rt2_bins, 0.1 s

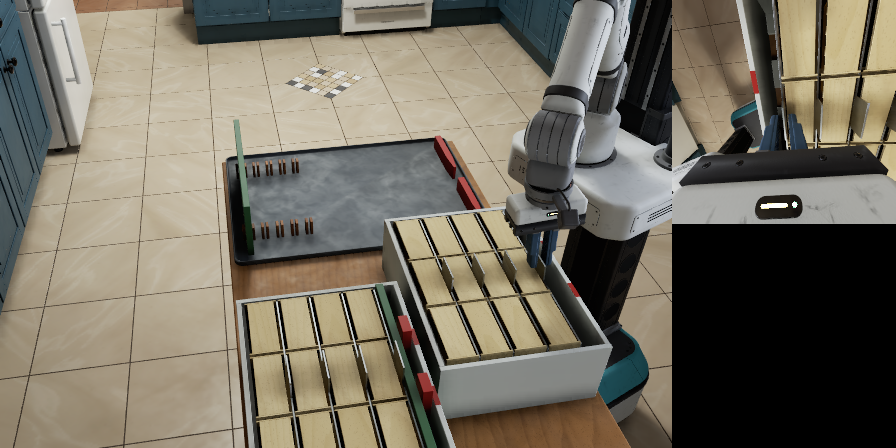R 487 293 141, -7 4 -100, 92 -37 -8, 13. Base. Camera 1212 848 876, -41 -67 -62, -85 53 0

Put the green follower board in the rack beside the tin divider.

0 132 121 135 128 128 128 191 128 128 128
